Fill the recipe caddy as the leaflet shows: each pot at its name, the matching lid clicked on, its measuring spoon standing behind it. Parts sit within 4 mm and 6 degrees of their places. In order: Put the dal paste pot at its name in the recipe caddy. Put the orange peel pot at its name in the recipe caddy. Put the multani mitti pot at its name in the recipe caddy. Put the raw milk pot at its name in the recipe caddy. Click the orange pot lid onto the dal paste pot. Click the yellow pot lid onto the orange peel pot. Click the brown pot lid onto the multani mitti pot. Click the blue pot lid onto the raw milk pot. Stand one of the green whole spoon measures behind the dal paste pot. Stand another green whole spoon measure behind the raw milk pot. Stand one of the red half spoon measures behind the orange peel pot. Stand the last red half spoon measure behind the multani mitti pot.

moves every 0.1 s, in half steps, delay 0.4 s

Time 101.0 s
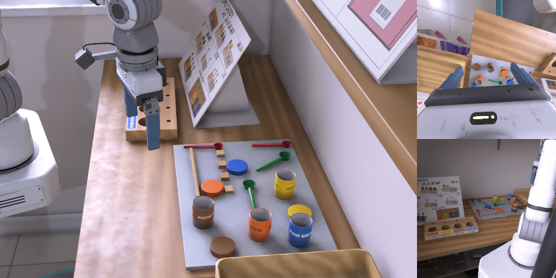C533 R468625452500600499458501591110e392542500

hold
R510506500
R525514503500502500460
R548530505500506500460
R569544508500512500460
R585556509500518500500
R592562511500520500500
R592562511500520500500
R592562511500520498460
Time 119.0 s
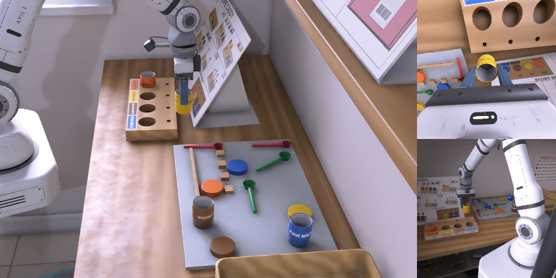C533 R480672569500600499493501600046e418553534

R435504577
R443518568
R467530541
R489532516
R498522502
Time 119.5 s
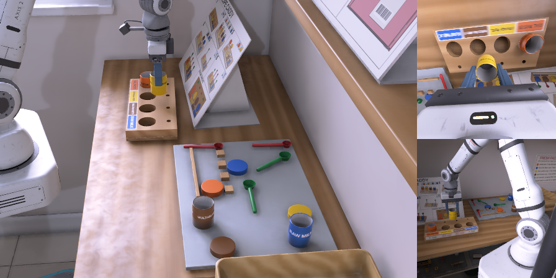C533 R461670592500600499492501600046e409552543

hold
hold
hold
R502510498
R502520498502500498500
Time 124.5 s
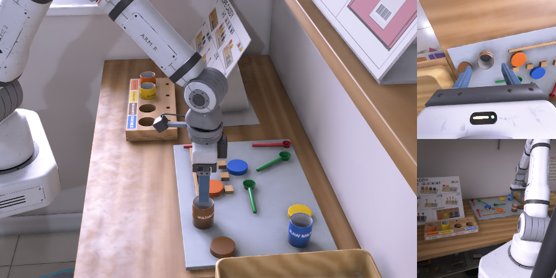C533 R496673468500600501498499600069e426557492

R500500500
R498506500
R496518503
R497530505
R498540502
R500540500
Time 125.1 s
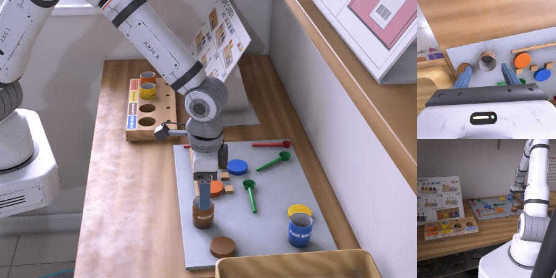C533 R497676467500600500498500600069e429558491

R500532500
R500518500
hold
hold
R500500500500502500460
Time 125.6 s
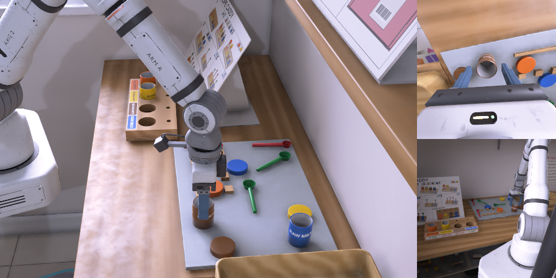C533 R496684468500600500498500600069e433561490

R500500500500502500460
R500502500500500500460
R500500500500500500460
R500500500500500500460
R500500500500500500460
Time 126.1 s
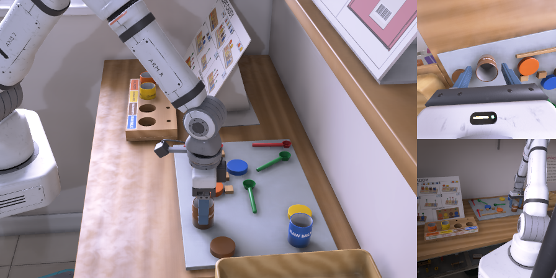C533 R496687468500600500499500600066e434562490

R500500500500500500490
R500500500500500500490
R500500500500500500490
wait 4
R497480505
R493460516
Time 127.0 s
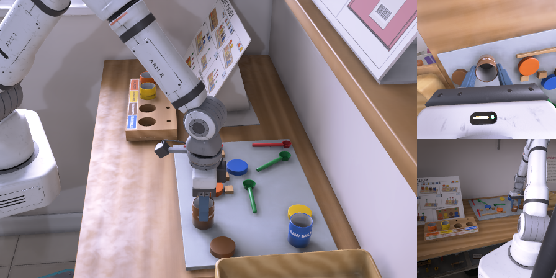C533 R496687468500600500499500600046e434562490

R482456546
R472466578500498500500
R466478600
R461486607502498500500
R461490607
R461490607502498502500
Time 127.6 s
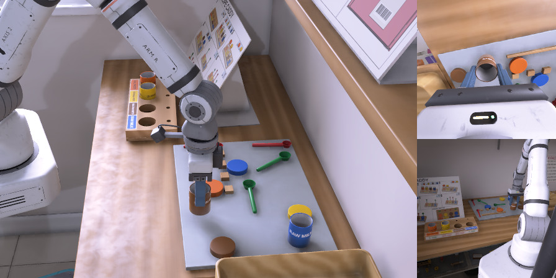C533 R493679477500600500499500600046e427557496

R461490607
R461492607502496500500
R461492607
R461490609
R461490609500498502500
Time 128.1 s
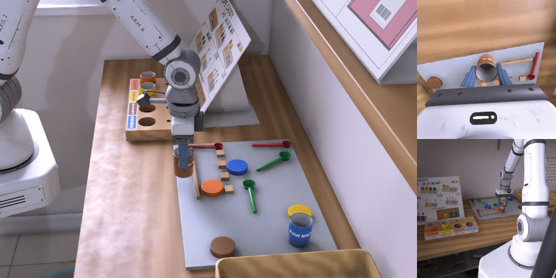C533 R483676503500600500497500600046e420551506

R461490607500496502500
R463490607
R463490609502498500500
R461492609502498500500
R461492609
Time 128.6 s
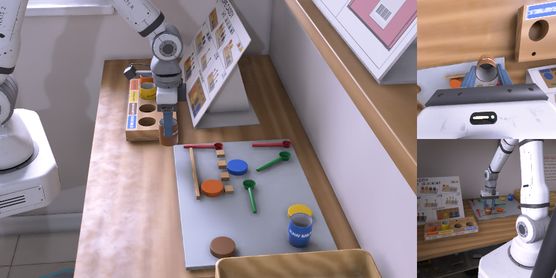C533 R473674532500600500495500600046e411547517

R463490609502498502500
R463492609
R464504602502498500500
R470516589
R482528556
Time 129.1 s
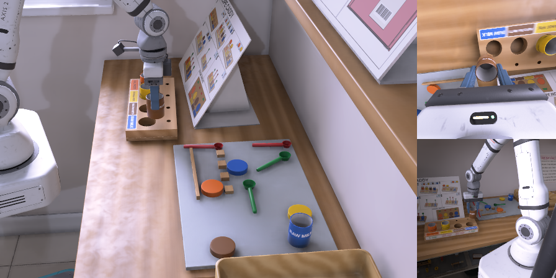C533 R462671561501600500493500600046e406547527

R494534523
R499524504
R500508500
hold
hold
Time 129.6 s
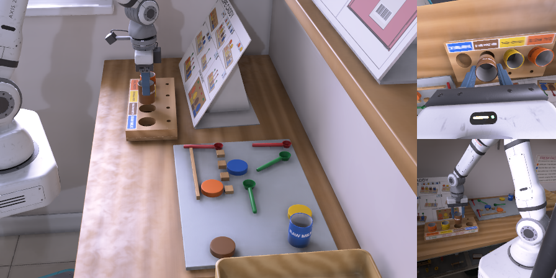C533 R455675582501600501492499600046e406549538

R502514500
R502526500498500502500
R500534500
R500534500
R500530500
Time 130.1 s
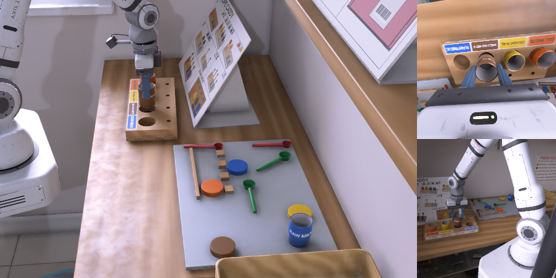C533 R455677583501600501492499600046e407550539

R500522500
R500512500
hold
hold
R500504500500500500514
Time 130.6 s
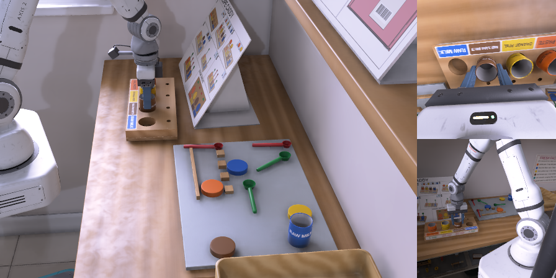C533 R455686583499600500492500600046e412554544

hold
hold
hold
hold
hold
R500488500
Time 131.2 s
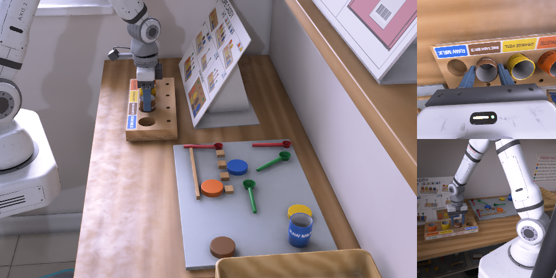C533 R455687583500600501492499600055e413554544

R502468498
R508446486500500500510
R521430470
R538432450
R550446432
R558464418
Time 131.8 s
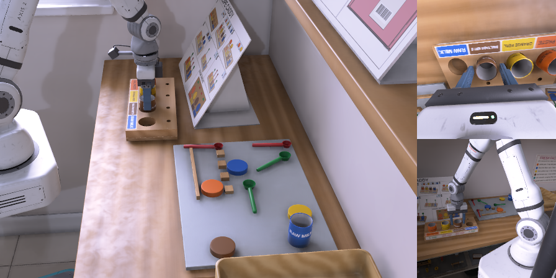C533 R455684583500600501492499600060e411553543

R561476413
R563488411
R565494411
R567498410498502500500
R565502411
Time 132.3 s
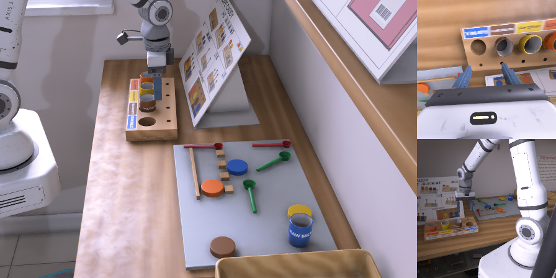C533 R466669568500600501492499600070e407548531

R565502411
R565502411500502498500
R565502411
R565502411
R565500411
